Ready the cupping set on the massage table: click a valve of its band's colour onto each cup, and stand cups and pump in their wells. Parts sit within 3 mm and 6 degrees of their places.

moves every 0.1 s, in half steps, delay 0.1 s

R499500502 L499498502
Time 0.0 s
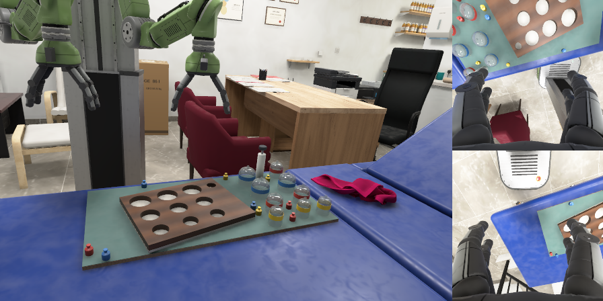C520 R400544439500600500600500509126t518426647i518574647m482574647r482426647e345501489 L486544458500600500400500491126t518574647i518426647m482426647r482574647e431498509

R498496487t500506500i500494500m500494500r500506500 L501498498
R498492468500502500500t500512500i500489500m500489500r500511500 L506494494
R498488442t500511500i500489500m500489500r500511500 L515490488
R494486421500504500500t500509499i500490499m500490499r500510499 L520486482
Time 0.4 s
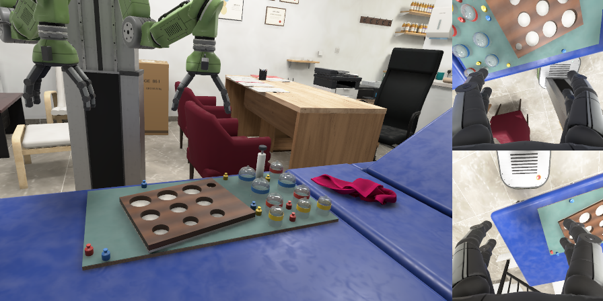C520 R400543435500600500600500508114t518435647i518565647m482565647r482435647e346500487 L487543458500600500400500491126t518574647i518426647m482426647r482574647e431498508

R488482408500506500500t500506500i500489500m500489500r500511500 L522486479
R481480401t500505500i500489500m500489500r500511500 L524484477
R473480402498504499500t500505500i500488500m500488500r500512500 L525482478
R465480404497506501500t500507500i500489500m500489500r500511500 L524482480
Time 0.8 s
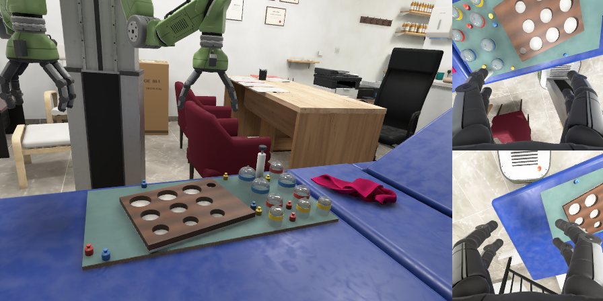C520 R398539415500600501600500505093t518443647i518552647m482552647r482448647e353497476 L492541453500600500400500491126t518574647i518426647m482426647r482574647e436497504

R458480408497506501500t500508500i500489500m500489500r500511500 L522482479
R451480411498504499500t500508500i500488500m500488500r500512500 L522480479
R444480414498504499500t500508500i500488500m500488500r500512500 L522480479
R438480417497506501500t500509500i500488500m500488500r500512500 L524480480
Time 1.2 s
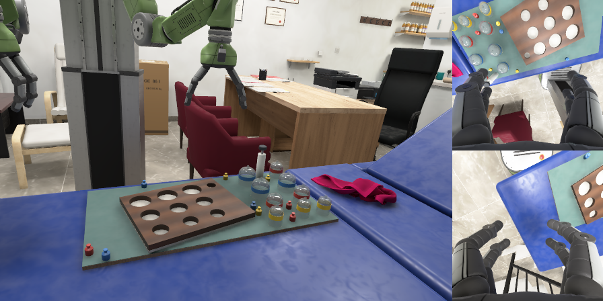C520 R389536396501600501600499502070t518453647i518539647m482539647r482461647e355493464 L498537448500600500400500491126t518574647i518426647m482426647r482574647e442496499

R432480423t500509500i500488500m500488500r500512500 L523482481
R429482428499504502500t500511500i500488500m500488500r500512500 L524480480
R423482434500504500500t500512500i500487500m500487500r500512500 L521480480e522480479
R415480439500506500500t500512500i500494500m500494500r500506500 L521478480e522474479
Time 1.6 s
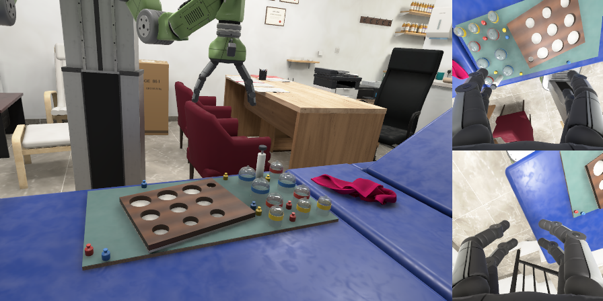C520 R375532380500600501600500498044t518465647i518525647m482525647r482475647e354488452 L503533443500600500400500491126t518574647i518426647m482426647r482574647e447493494

R410480447497506501500t500512500i500495500m500495500r500505500 L521478480e522476479
R408482455497504501500t500507499i500498499m500498499r500502499 L521478480e522478479
R405482460499504502500t500510497i500483494m500483494r500518494 L520476482e521474480
R400480467499506502500t500503500i500499500m500499500r500501500 L520474482
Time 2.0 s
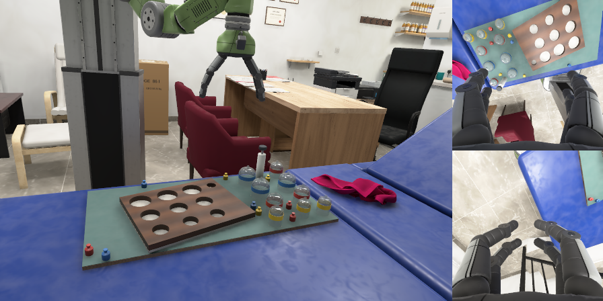C520 R357528368501600500600499495024t518478646i518518646m482518646r482482646e348483444 L508529439500600500400500491126t518574647i518426647m482426647r482574647e452488490

R398482475t500503501r500498501 L519472484
R397482484500504500500t500505499i500496499m500496499r500504499 L518470485e518472483
R401482493500504500500t500501501i500503501m500503501r500497501 L515468488e516470486
R408482500499506502500r500497501 L510468492e512472488
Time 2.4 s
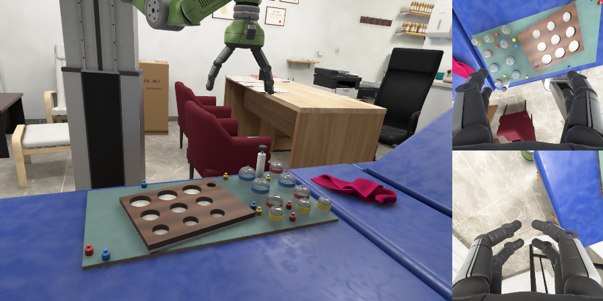C520 R336525363501600501600499492012t518484645i518512645m482512645r482488645e339479439 L512524435500600500400500491126t518574647i518426647m482426647r482574647e456483486

R424486505t500498501 L505472496e507476493
R442488507 L503478499e503478495
R466494505500502500500 L502486501
R486496503
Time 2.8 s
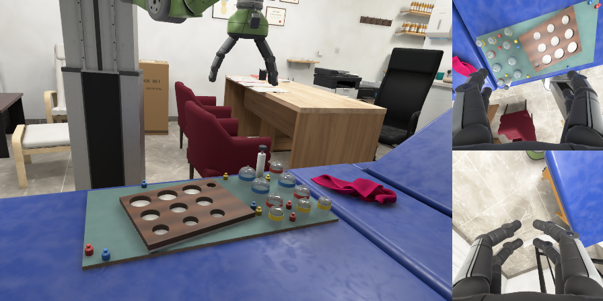C520 R322523364500600500599500490018t518483647i518517647m482517647r482483647e333477438 L513519434500600500400500491126t518574647i518426647m482426647r482574647e458477484

hold
hold
hold
hold
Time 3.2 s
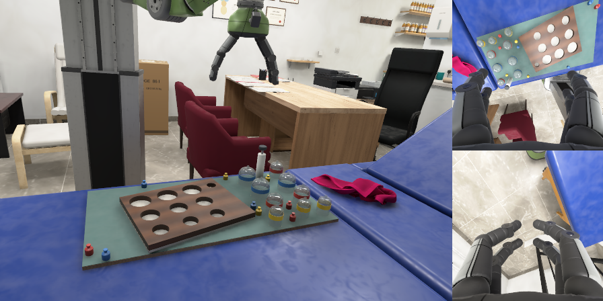C520 R321522364500600500599500489018t518483646i518517647m482517647r482483647e332477438 L513518434500600500400500491126t518574647i518426647m482426647r482574647e458477484

L498498503
R498498503 L497498505
hold
R500498504
hold
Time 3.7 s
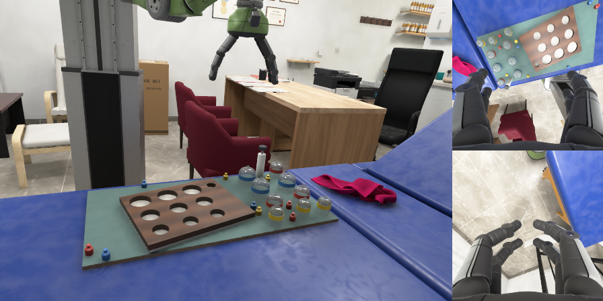C520 R321522364500600500599500489018t518483646i518517647m482517647r482483647e332477438 L513518434500600500400500491126t518574647i518426647m482426647r482574647e458477484

hold
B500501501
B500506504
R499498502 B500515509
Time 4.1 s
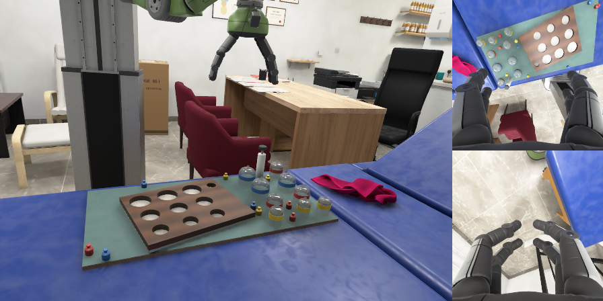C520 R321522364500600500599500489018t518483646i518517647m482517647r482483647e332477438 L513518434500600500400500491126t518574647i518426647m482426647r482574647e458477484

B500526515
B500536521
B500545527
B500552531
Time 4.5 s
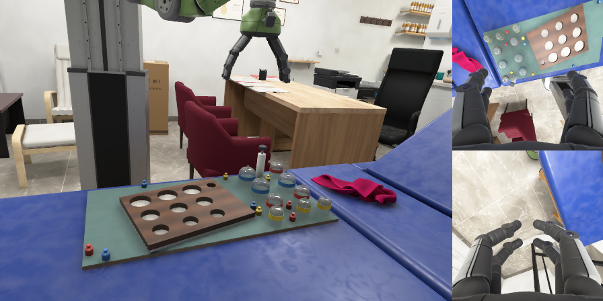C520 R335523362501600500600499493018t518483646i518517647m482517647r482483647e345477437 L524518440501600500401501487126t518574647i518426647m482426647r482574647e469477488

B499557535
B499560536
B499562538
B499561537
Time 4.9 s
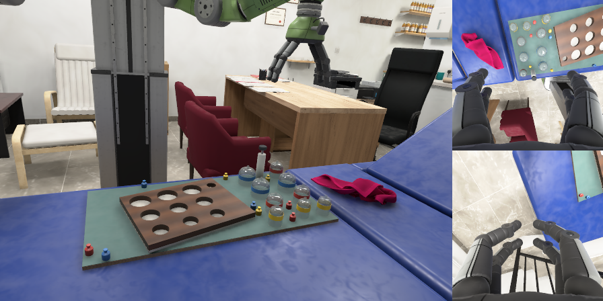C520 R375522361500600500600500502018t518483646i518517647m482517647r482483647e375477436 L555519456500600500403500477126t518574647i518426647m482426647r482574647e494477499

B499559536
B499555533
B500550530
B500542526
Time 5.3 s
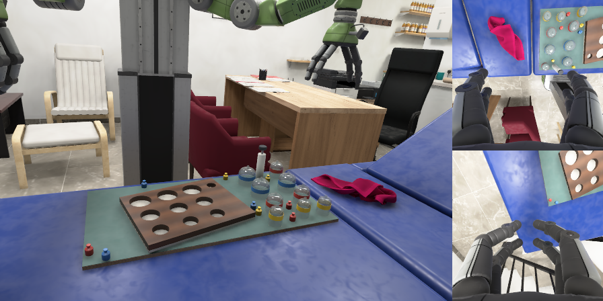C520 R415522364500600500599500513018t518483646i518517647m482517647r482483647e408477438 L585519477500600500405500468126t518574647i518426647m482426647r482574647e519477513

B500533520
B500523514
B500513508
hold
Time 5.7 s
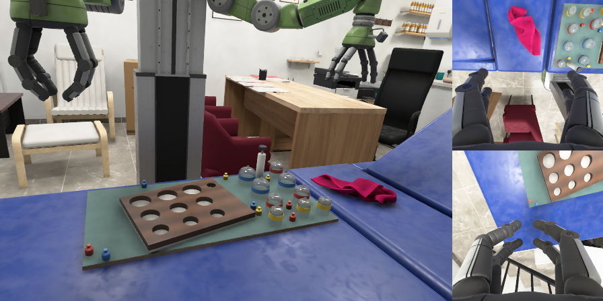C520 R439522367499600500598501519018t518483646i518517647m482517647r482483647e427477441 L602519491500600500408500462126t518574647i518426647m482426647r482574647e533477522

hold
hold
hold
hold
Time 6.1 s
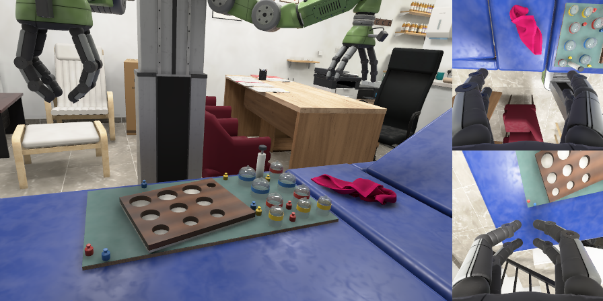C520 R440523367500600500598500519018t518483646i518517647m482517647r482483647e428477441 L602518491500600500408500461126t518574647i518426647m482426647r482574647e535477523

hold
hold
hold
hold
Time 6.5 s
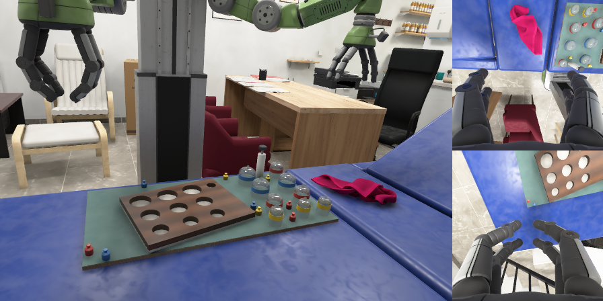C520 R441522367500600500598500519018t518483646i518517647m482517647r482483647e429477441 L603519492500600500408500461126t518574647i518426647m482426647r482574647e535477523

hold
R497502501 L497500501
R499510502e501510498 L499510502e501512498
R501522503e501524498 L501522503e501524498
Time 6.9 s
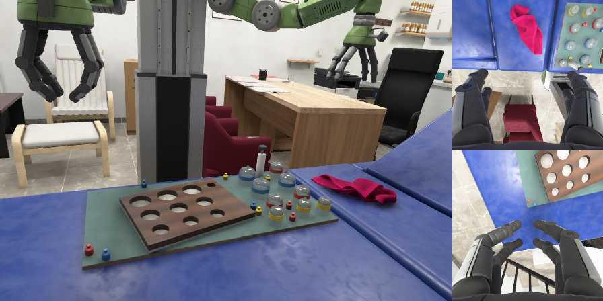C520 R440522367500600500598500519018t518483646i518517647m482517647r482483647e429477441 L602518492500600500408500461126t518574647i518426647m482426647r482574647e535477523

R500534504e501536498 L499536502e501536498
R499544502e501542498 L499544502e501544498
R499554502e501548498 L499554502e500550500
R499554502e501550498 L499552502e500552500
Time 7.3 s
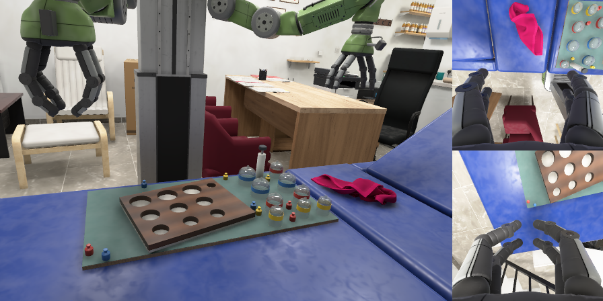C520 R440529367500600500598500519018t518483646i518517647m482517647r482483647e429484441 L602526492500600500408500461126t518574647i518426647m482426647r482574647e535484523

R499548502e501550498 L497550501e501550498
R498544503e501548498 L499546502e501548498
R498542503e501546498 L499544502e501546498
R499544502e501544498 L498542503e501544498
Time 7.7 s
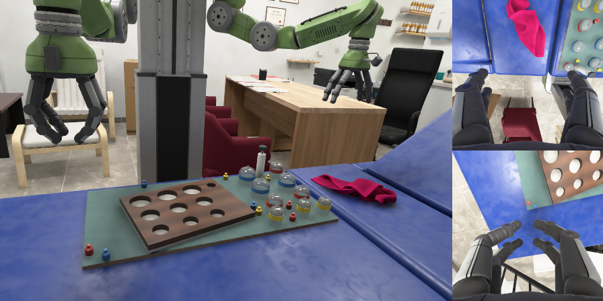C520 R441540367500600500598500519018t518483646i518517647m482517647r482483647e429494442 L602537492500600500408500461126t518574647i518426647m482426647r482574647e535494523

R499544502e499544497 L498542503e501544498
R499542502e501542498 L499542502e501544498
R497542501e501542498 L499542502e501544498
R499544502e501544498 L497544501e501544498
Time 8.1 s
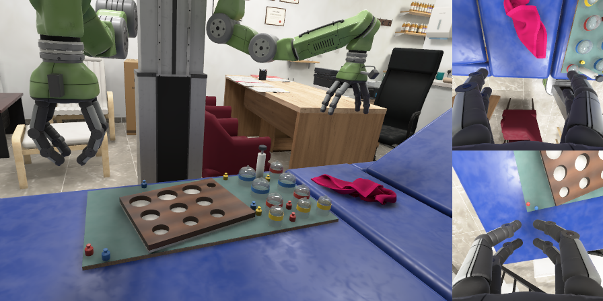C520 R441549367500600500598500519018t518483646i518517647m482517647r482483647e429504442 L602546492500600500408500461126t518574647i518426647m482426647r482574647e535503523

R499544502e501544498 L499544502e501544498
R499540502e501542498 L499540502e501542498
R499540502e501542498 L499540502e501542498
R498538503e501542498 L499540502e501542498
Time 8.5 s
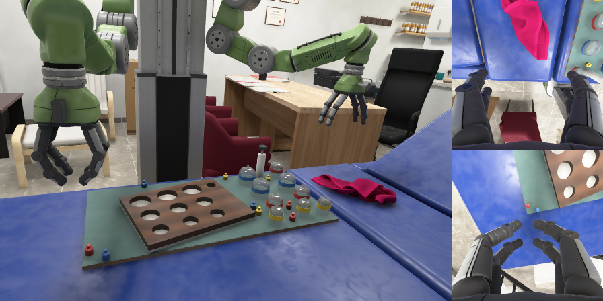C520 R441559367500600500598500519018t518483646i518517647m482517647r482483647e429512441 L602555492500600500408500461126t518574647i518426647m482426647r482574647e535512523

R498532503e501538498 L499534502e503538499
R499520502e500528496 L499520502e504528498
R499510502 L499508502
hold
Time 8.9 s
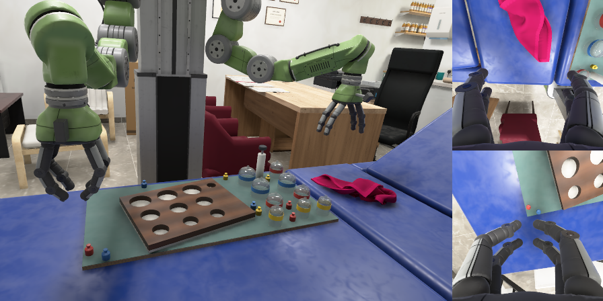C520 R440565367500600500598500519018t518483646i518517647m482517647r482483647e429520441 L602562492500600500408500461126t518574647i518426647m482426647r482574647e535520523

hold
R499500502
hold
R499502502
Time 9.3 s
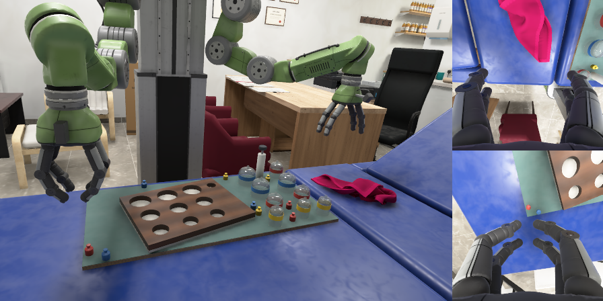C520 R440566367500600500598500519018t518483646i518517647m482517647r482483647e429521441 L602562492500600500408500461126t518574647i518426647m482426647r482574647e535520523

R501520503
R500542504
R501566505
R501582505
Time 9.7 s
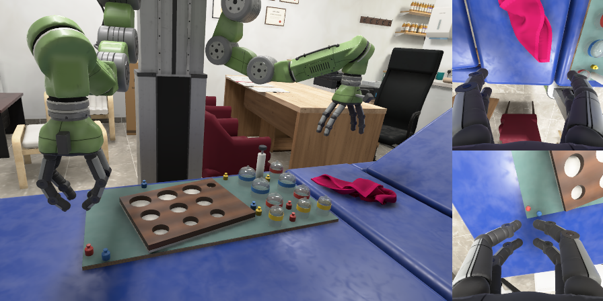C520 R441572368500600500598500519018t518483646i518517647m482517647r482483647e429523442 L602562492500600500408500461126t518574647i518426647m482426647r482574647e535520523

R501588505
R501582503
R501566503
R499548502
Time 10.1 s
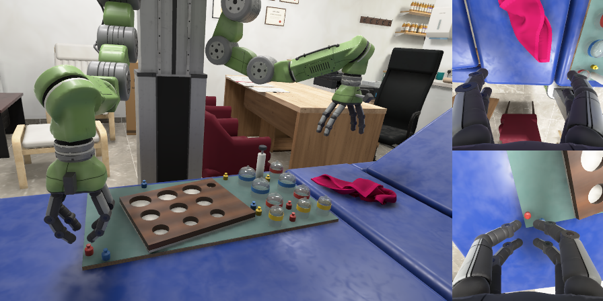C520 R441589368500600501598500519018t518483646i518517647m482517647r482483647e429529444 L602562492500600500408500461126t518574647i518426647m482426647r482574647e535520523

R499524502
hold
hold
hold
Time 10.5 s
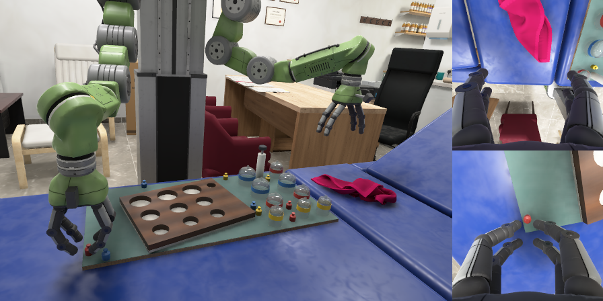C520 R441594368500600500598500519018t518483646i518517647m482517647r482483647e428530444 L602562492500600500408500461126t518574647i518426647m482426647r482574647e535520523

R499512502
R499524502t500503500i500497500m500497500r500503500
R499524502t500505500i500495500m500495500r500505500
R497516501i500495500m500495500r500505500
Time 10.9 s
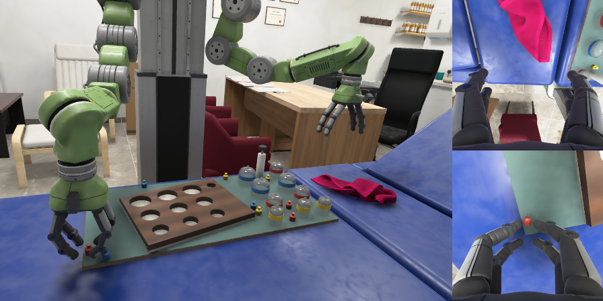C520 R441597368500600500598500519016t518484646i518516647m482516647r482484647e429531444 L602562492500600500408500461126t518574647i518426647m482426647r482574647e535520523

Rt500505500i500495500m500495500r500505500
Rt500505500i500495500m500495500r500505500
R500498500t500505500i500500499m500495500r500505500
Rt500499500i500501500m500495500r500505500
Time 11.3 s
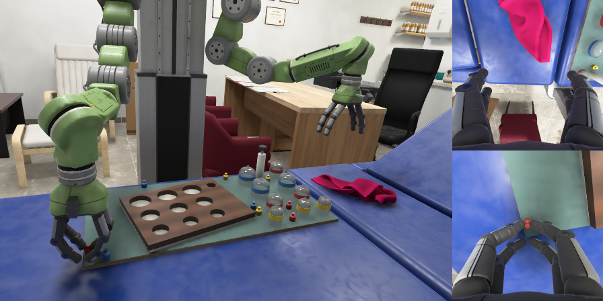C520 R441599368500600500598500519007t518489647i518512647m482510647r482490647e428531444 L602562492500600500408500461126t518574647i518426647m482426647r482574647e535520523

Rt500502499i500498499
Rt500506497i500489496m500493496r500507496
Rt500508497m500493496r500507496
Ri500489496m500492496r500508496
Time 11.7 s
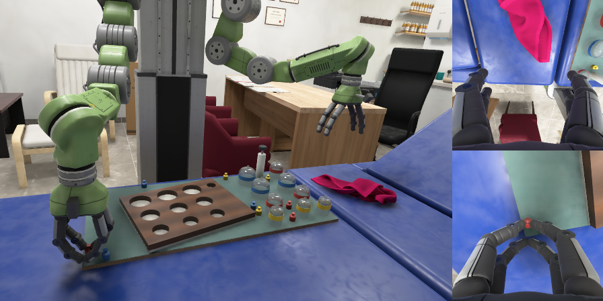C520 R441599368500600500598500519005t518490646i518511646m482506646r482494646e428531444 L602562492500600500408500461126t518574647i518426647m482426647r482574647e535520523

Rt500508497i500489496m500492496r500508496
R501496503t500509496i500488495m500490495r500510495
R502480504i500486495m500489495r500511495
R507460507t500510496i500485494m500488495r500512495
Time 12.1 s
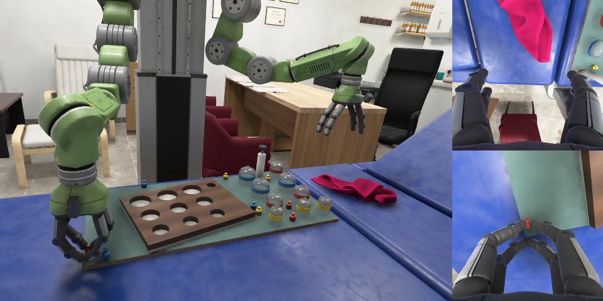C520 R441598368500600500598500519003t518491646i518511646m482506645r482494645e429531444 L602562492500600500408500461126t518574647i518426647m482426647r482574647e535520523

R526442516t500511495i500484493m500487494r500513494
R547434526t500512495i500483492m500486493r500514493
R567434536t500513494i500481491m500484492r500516492
R582442546i500480490m500483491r500517491
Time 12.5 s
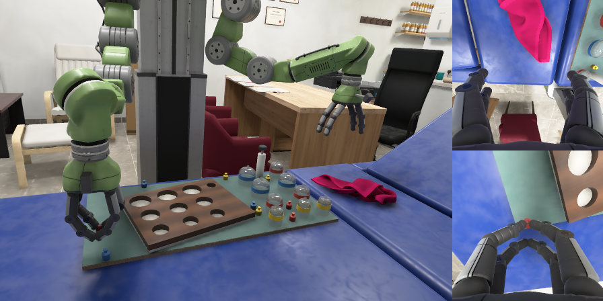C520 R448586372500600500598500519003t518492646i518510647m482505646r482494646e430531446 L602562492500600500408500461126t518574647i518426647m482426647r482574647e535520523

R594456550
R597468552
R599482553
R600490554
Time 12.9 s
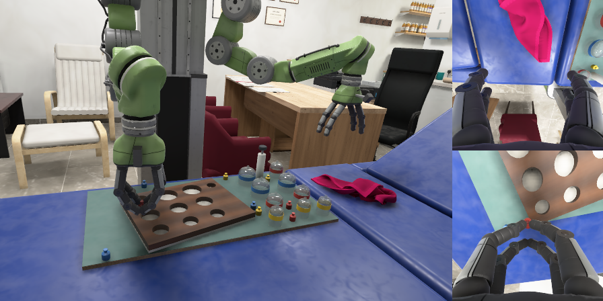C520 R467578382500600500598500519002t518492646i518510647m482505645r482495645e437530451 L602562492500600500408500461126t518574647i518426647m482426647r482574647e535520523

R599498556 L497498501
R600498554
R600498554
R600498554
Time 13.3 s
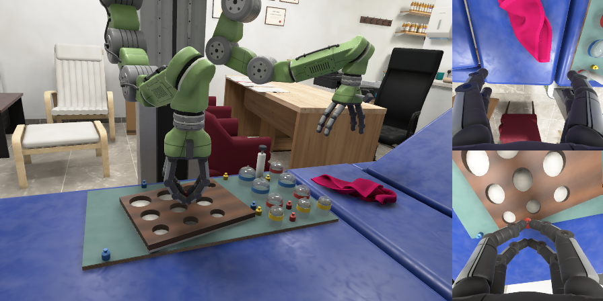C520 R486578391499600500598501519002t518492646i518510647m482505645r482495645e446530455 L602562492500600500408500461126t518574647i518426647m482426647r482574647e535520523

R600498554
R599498553
R598498555
R599498556
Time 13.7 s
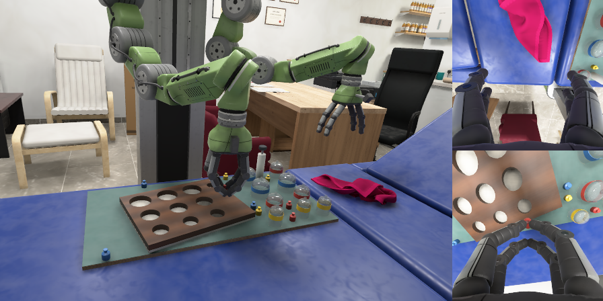C520 R509578404499600500598501519002t518492646i518510647m482505645r482495645e455529458 L602562492500600500408500461126t518574647i518426647m482426647r482574647e535520523

R600498554
R599500553
R589502550
R581508545
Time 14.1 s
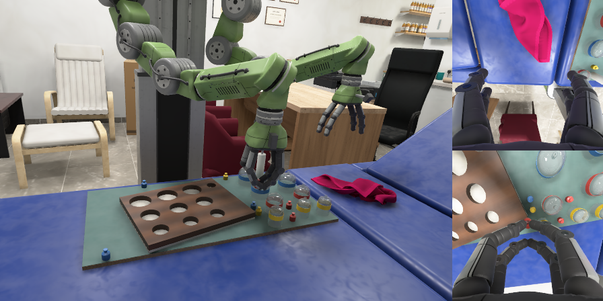C520 R530578415499600500598501519002t518492646i518510647m482505645r482495645e467524460 L602562492500600500408500461126t518574647i518426647m482426647r482574647e535520523

R560514532
R537520520
R514514508
R502504504
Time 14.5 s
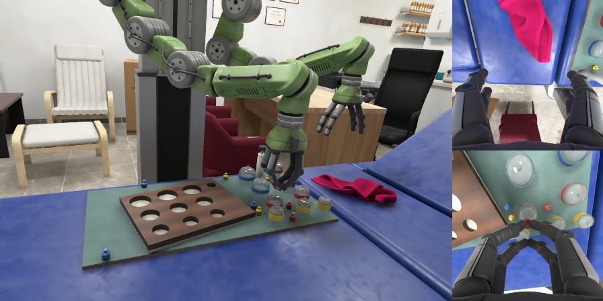C520 R542581421499600500598501519002t518492646i518510647m482505645r482495645e476519461 L603562492500600500408500461126t518574647i518426647m482426647r482574647e535520523

hold
hold
hold
hold
R496498500
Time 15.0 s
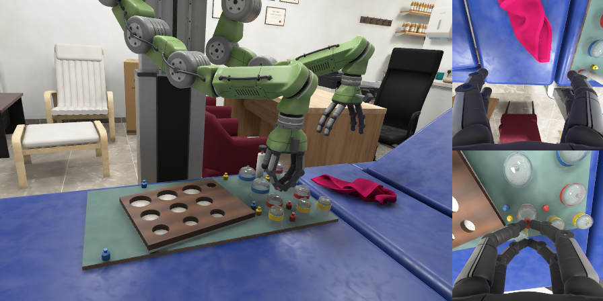C520 R542582421500600500598500519002t518492646i518510647m482505645r482495645e476519461 L602562492500600500408500461126t518574647i518426647m482426647r482574647e535520523

hold
hold
R497498501
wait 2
R496504502500500496500
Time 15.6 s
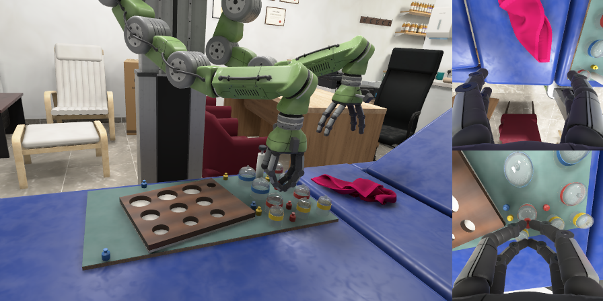C520 R542582421500600500598500519002t518492646i518510647m482505645r482495645e476519461 L602562492500600500408500461126t518574647i518426647m482426647r482574647e535520523

R493510503500500493500
R493512503501500494500
R495512501
R497514501
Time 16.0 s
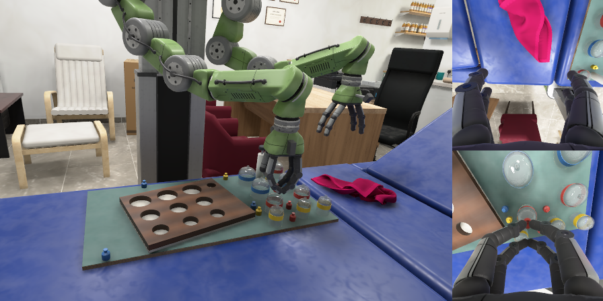C520 R542584421503600501598496519002t518492646i518510647m482505645r482495645e474522462 L602562492500600500408500461126t518574647i518426647m482426647r482574647e535520523

R496516502
R493520503
R493526503
R492532502i500479490
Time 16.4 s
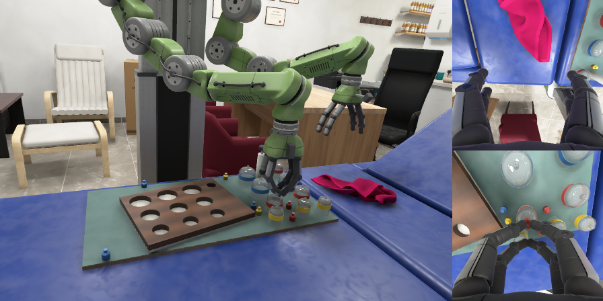C520 R541585421504600501598496519002t518492646i518510646m482505645r482495645e474522462 L602562492500600500408500461126t518574647i518426647m482426647r482574647e535520523

R489534503
R491528504
hold
hold
R491506504498500503500
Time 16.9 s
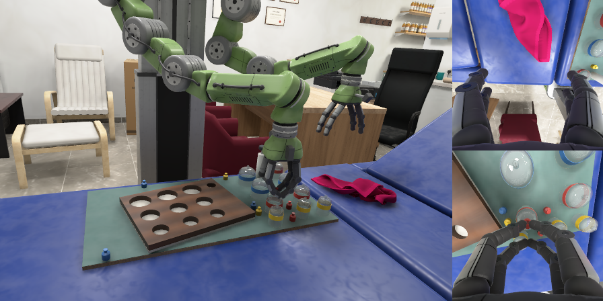C520 R541587421505600501598495519002t519492646i518510646m482505645r482495645e474522461 L602562492500600500408500461126t518574647i518426647m482426647r482574647e535520523

R489482503497500505500
R487446502497500505500
R482416496498500503500
R448430489498500503500
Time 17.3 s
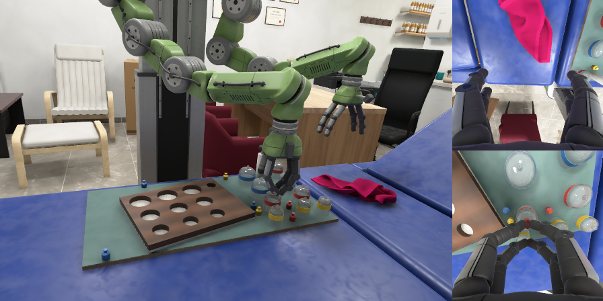C520 R540583421502600501598498519002t519492646i518510646m482505645r482495645e473523462 L603562491500600500408500461126t518574647i518426647m482426647r482574647e535520523

R415460478500500504500
R397484472
R395494469
R392500469
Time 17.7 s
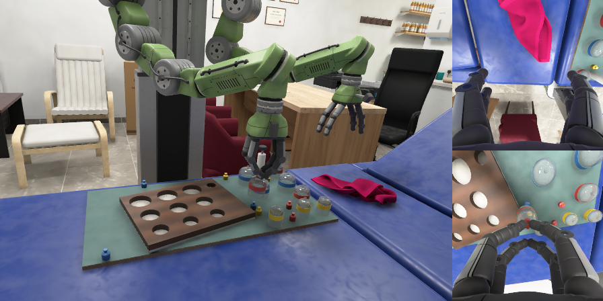C520 R526573417501600500598499519002t518492646i518510646m482505645r482495645e465526462 L602562492500600500408500461126t518574647i518426647m482426647r482574647e535520523

R391500468
R394498470500500504500
R396498471498500508500
R397500470496500510500
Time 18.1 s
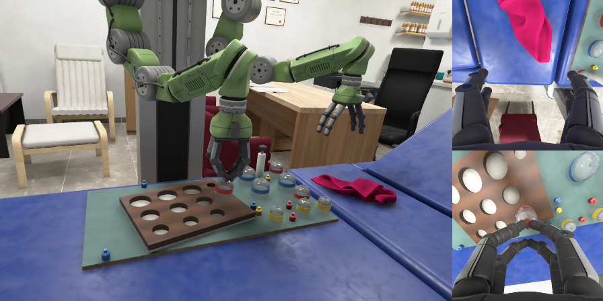C520 R505573411500600500598500519002t518492646i518510646m482505645r482495645e452531464 L602562492500600500408500461126t518574647i518426647m482426647r482574647e535520523

R397502470499500509500
R398502471499500509500
R400506472498500508500
R408514474496500510500
